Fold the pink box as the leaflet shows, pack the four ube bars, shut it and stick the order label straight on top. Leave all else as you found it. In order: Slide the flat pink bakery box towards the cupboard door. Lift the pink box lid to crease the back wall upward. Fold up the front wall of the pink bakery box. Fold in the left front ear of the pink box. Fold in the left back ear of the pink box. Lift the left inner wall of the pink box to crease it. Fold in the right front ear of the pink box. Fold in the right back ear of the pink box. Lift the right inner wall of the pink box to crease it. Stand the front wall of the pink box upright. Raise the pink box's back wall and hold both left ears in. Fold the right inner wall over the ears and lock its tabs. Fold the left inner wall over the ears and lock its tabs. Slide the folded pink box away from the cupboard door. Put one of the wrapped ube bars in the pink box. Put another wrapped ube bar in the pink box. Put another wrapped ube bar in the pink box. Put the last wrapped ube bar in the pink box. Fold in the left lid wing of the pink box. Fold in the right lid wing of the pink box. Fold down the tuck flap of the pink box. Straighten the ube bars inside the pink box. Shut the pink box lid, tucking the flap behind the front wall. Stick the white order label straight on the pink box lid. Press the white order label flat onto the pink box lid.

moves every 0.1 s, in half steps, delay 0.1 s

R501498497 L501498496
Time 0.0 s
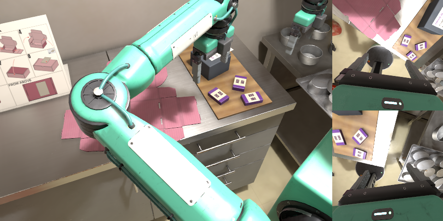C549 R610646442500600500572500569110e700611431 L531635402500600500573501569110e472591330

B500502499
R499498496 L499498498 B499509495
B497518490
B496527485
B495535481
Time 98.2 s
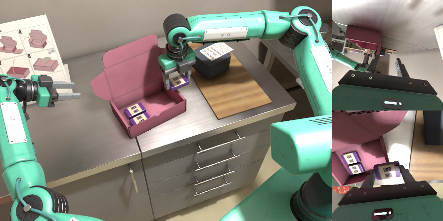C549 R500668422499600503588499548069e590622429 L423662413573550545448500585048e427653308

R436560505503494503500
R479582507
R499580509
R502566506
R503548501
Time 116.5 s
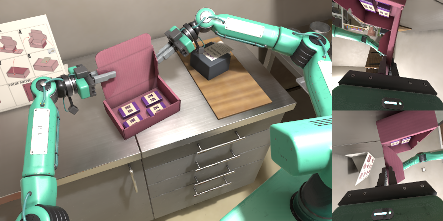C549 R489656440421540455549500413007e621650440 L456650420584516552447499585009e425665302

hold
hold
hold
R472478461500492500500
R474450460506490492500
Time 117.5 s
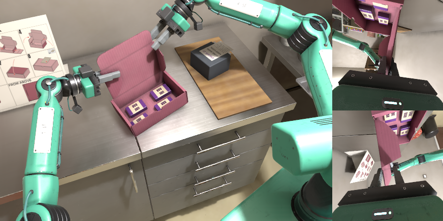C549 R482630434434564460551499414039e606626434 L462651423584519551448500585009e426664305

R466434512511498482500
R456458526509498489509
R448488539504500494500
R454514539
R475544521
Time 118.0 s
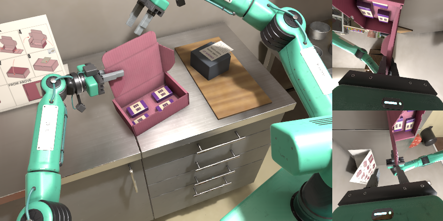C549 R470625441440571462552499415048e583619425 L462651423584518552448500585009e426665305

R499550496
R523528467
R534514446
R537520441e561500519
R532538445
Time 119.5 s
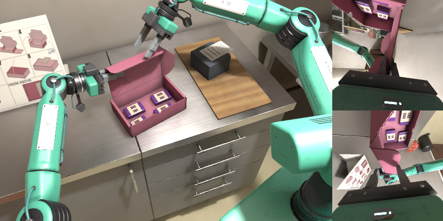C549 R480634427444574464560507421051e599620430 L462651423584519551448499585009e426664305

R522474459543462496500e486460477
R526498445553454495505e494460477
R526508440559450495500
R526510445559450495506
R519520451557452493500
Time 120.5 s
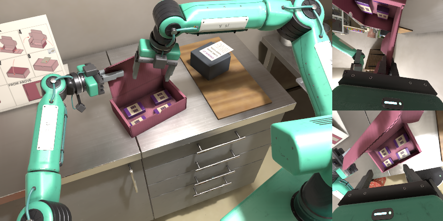C549 R486654405477596514593517532097e590607421 L462652423584518552448500585009e426665305

R488602489536452475500e444520492
R491598492528462482500e453526497
R494598500516480490500e466534505
R498594505
R499572504500500500500
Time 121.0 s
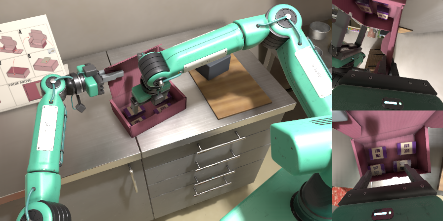C549 R483681404484595526584499554097e579614420 L462651423584518552448500585009e426665305

R501554504
R503538501
R504528499
R504514499
hold
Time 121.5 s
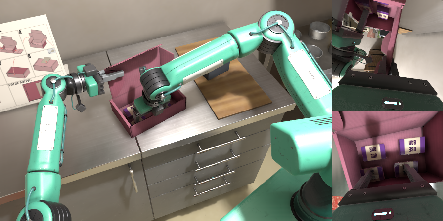C549 R483688404483595526584501554097e578619422 L462651423584519552447499585009e426665305

R502510499
hold
R503510501501500497494
R501506504
R501504508501500497492
R498504513
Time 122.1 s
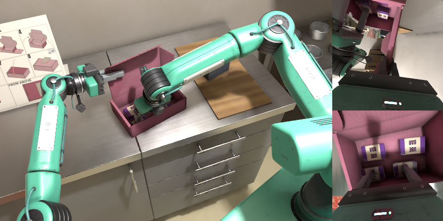C549 R483688405483595526584501555083e578619423 L462651423584519552447499585009e426665305

R499504515501500497494
R501504515
R502502512
R503492509
R502480506
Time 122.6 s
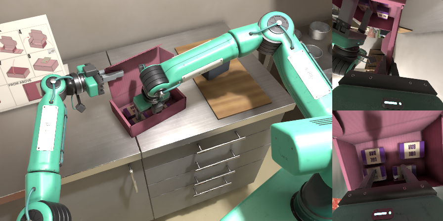C549 R482688408483595526583500555077e579619423 L462651423584518552447499585009e426665305

R502470499500502500500
R503470497
R504480499
R502492499
hold
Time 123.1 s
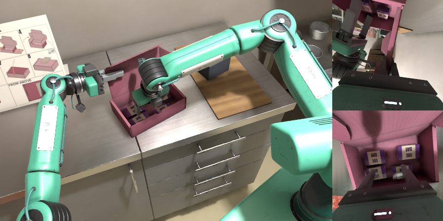C549 R482682408484595526584500554077e579617422 L462651423584518552448499585009e426665305

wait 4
R504498501
hold
R504498499
hold
hold
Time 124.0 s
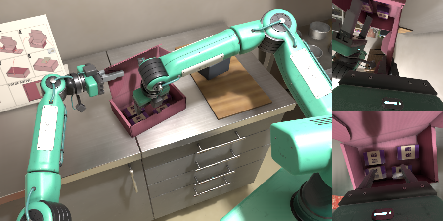C549 R482683408484595526584500554077e579617422 L462651423584518552448500585009e426665305

R525504506500498500474e520498508
R551510514500498500460
R556512517500498500465
R549516513
R528522507
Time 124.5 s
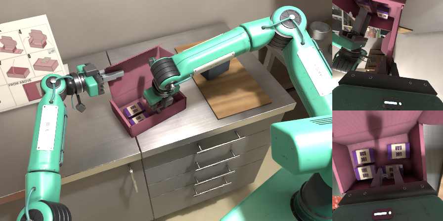C549 R493686412483595526583500556030e589617426 L462651423584518552448500585009e426665305

R512524504
R500514506
R495506510
R492506513
R491504518500500500494
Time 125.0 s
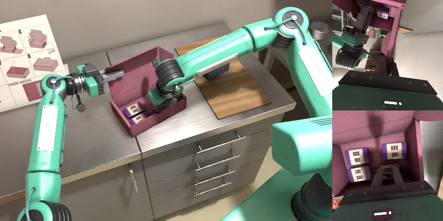C549 R493688413483595525583500556030e589619427 L462651423584518552447499585009e426665305

R493490522
R493478530502502499487
R488480540
R486496545
R492514532
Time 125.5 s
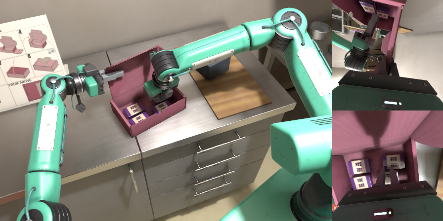C549 R489686423484595526583499555014e589621428 L462651423584518552448499585009e426665305

R498522513
R495512498
R491506492e485500494
R489506491
R489502491500500500503
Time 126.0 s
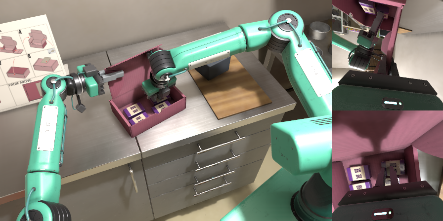C549 R487688424483595526583499555013e587621427 L462652423583519552447500585009e426665304

R492486490
R498464488500500500507
R504438482
R507428477500498500507
R506428475
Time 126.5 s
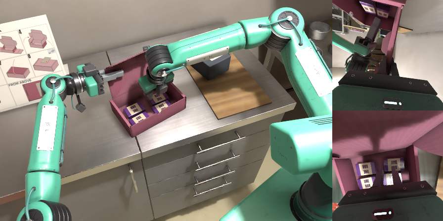C549 R486677420483595526583499556030e586616425 L462651423584518552448499585009e426665305

R505438477
R504464486
R502486495
hold
hold
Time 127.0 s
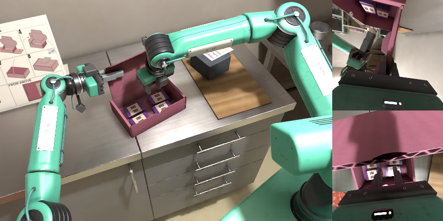C549 R487669417484595526583499556030e587613423 L462651423584518552448500585009e426665305

R506464492488520508503e510490499
R508426487474538517507e520482497
R511400482467548522500e527480497
R509392482463554523503e528480495
R505400490463552523500e522484497
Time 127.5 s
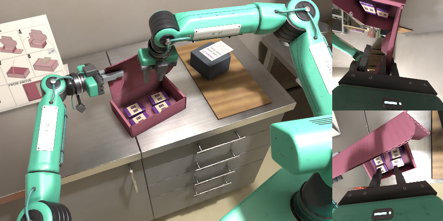C549 R488649414476596510595522521040e593607422 L462651423584518552448500585009e426665305

R500420500464548519500e517492501
R496442508458548514500
R492458513451548512505
R490468520447548512500
R488470525445548512500
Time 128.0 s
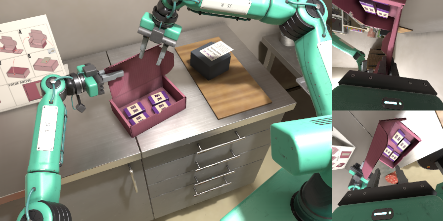C549 R486634416462591485589531465045e596609424 L462651423584518552448500585009e426665305

R486470528445550512500
R483474529448548509500
R476482540454540507500
R470496548460534505503e478530510
R468516549467526503500e473530507
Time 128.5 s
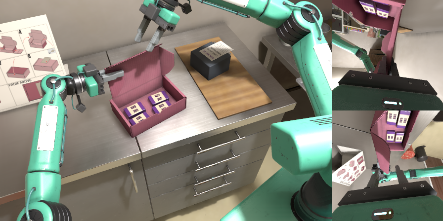C549 R479629428444574463561506421048e596617428 L462651423584518552448500585009e426665305

R474528541475518502500
R491538516488510502500
R506546492496502501500
R513550483500500500500
R512550485
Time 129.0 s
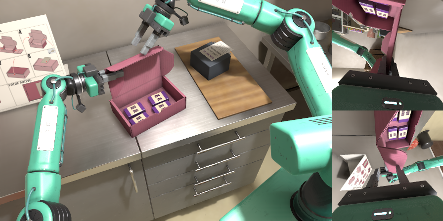C549 R478640430441570460556499417048e597624432 L462652423584519552448499585009e426665304

R508534491
hold
R501504497
hold
hold
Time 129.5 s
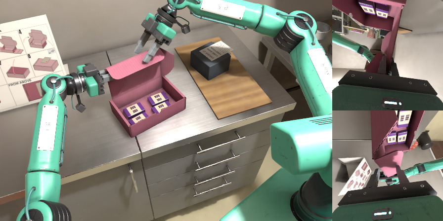C549 R478643429441570460556499417048e599626433 L462652423583519552447499585009e426665304

R501504497502500499484
R502506495502500499485 L503494497504502499500
R508510487505500496500 L508496487512502504500
R516516478508500491500 L517498475523500513500
R522522465512500485500 L524502464534500520500
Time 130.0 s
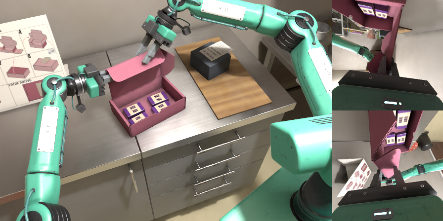C549 R480646426445574462556499417034e600625433 L464652420581519555447485584009e425666301

R528530459515500482500 L528510459543502526500
R530540458514500480500e505474490 L529518456548504530500
R529546461517500482500 L530524458549504532500
R528548463528500488500 L529526461549504532500e495540455
R528554463539502495500 L528534463550502534500
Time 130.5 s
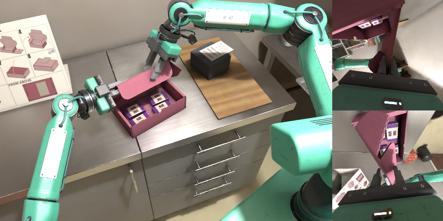C549 R487655415453586479555509417036e604616430 L471656409577515562458438567012e422675288

R526562466543502502500 L523548469548502536500
R523572473543502509500 L517562475544502536500
R518580479538502512500 L513574483539500533500
R518588483530502509500 L511586488536500530500
R494502506495500498500 L496504506500500500500
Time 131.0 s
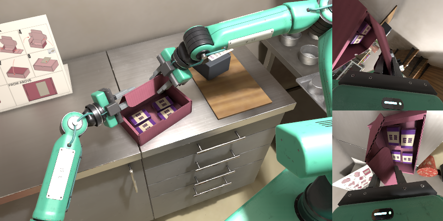C549 R491662410439578512547549427036e613606425 L476660402575509565477411539026e423686281

L489484512489498491500
R493478504 L496488508
hold
hold
hold
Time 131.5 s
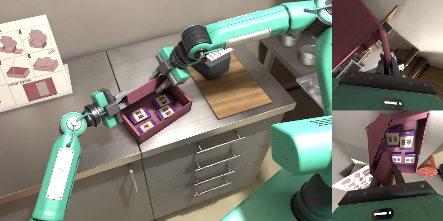C549 R489659411441581506549541423034e613607425 L475657403576510565472415545016e422684281

R507492496496498495526
R515480489494496494530
R521462482496494493500
R527450480498492494500 L503506501503500503500
R530436477501490496500e516480490 L501510504495502498500
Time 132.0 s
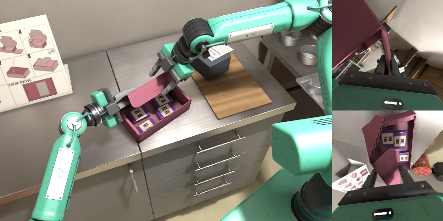C549 R494651407446584500555536425064e615606425 L474657404575509566471416545015e422683281

R531432474502488493497 L498514507487502492500
R527444474508484491500 L497516510482502489500
R519464475511478490493 L498518511482500489500
R511478477519470487500 L498516511480500490500
R509486478525462485493 L499516511480502490500e499488511
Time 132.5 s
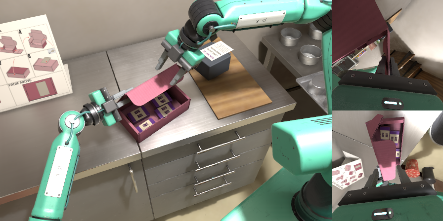C549 R499640401453588499571537440054e615601422 L472659406576510564461428558012e422682283

R507490478529458486500 L499516511480502490500
R507492477529458486493 L501516508480500490500
R509492476528458484500 L501514508480500490500
R507490477526462485500e473482482 L499514511480502490500
R504494486516478490500 L498510511480502490500
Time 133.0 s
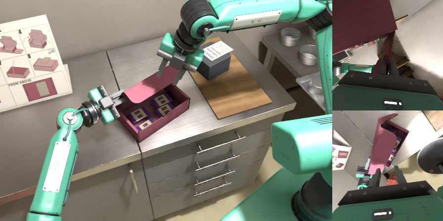C549 R500638395465593508592536482040e608597418 L471660408578511562453446570009e422680285

L496504512477500489500
R504498501500500500500 L496498514477500489500
R504498501 L496494514479500488500
L494494513479500488500
L492494513477500489500
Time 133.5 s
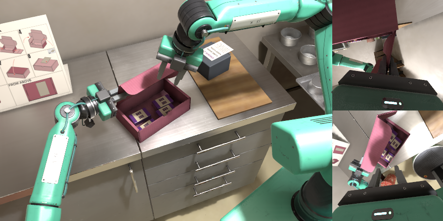C549 R500637395466594509593535486040e607596417 L469660411580512559447467578009e422677289

L492496513477500489500
L492496513477500489500
L493498515477498489500
L494498515480498490500
L499498509488500496500
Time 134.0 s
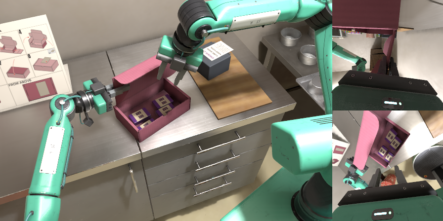C549 R500637395466594509593535485040e607596417 L466659415582513556445491583008e423673294

hold
hold
hold
R486526496512476492497
R470556493524452483494
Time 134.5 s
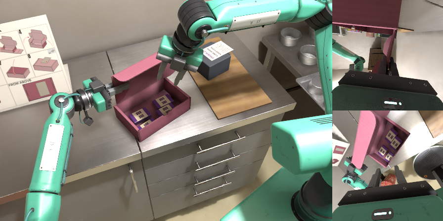C549 R499639395468594510594533493040e605597418 L466659416582514556445492583008e423673295

R459570491528442478500 L501500497498500501500
R459570491530440477497e423518490
R459572491530438477500e423518486 Le499490503
R459572493528440478500 L504498499
R467576496522456484500
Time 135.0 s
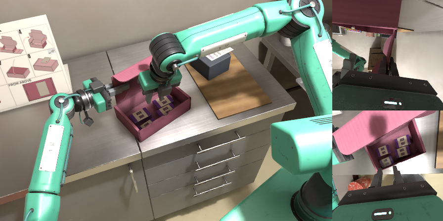C549 R487660393480596521585507552031e585602416 L466659415582513556445492583008e423672294

R472582499516472490500
R480586503507486496500
R485584505
R489570506e477530508
R494554502
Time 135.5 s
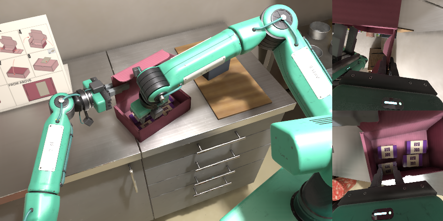C549 R481684393481595524578499563031e575612417 L466659416582513556445492583008e423672294

R498540501
R501528502
R500514506
R498504511
R494504515
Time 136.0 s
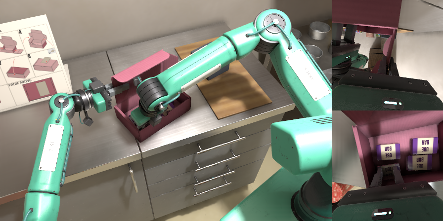C549 R480688394481595524578500563031e573615418 L466659415582514556445491583008e423672294

R494500515500500500497
R499478511
R506452506500502500497
R517434501495508504500
R530432500486516509493
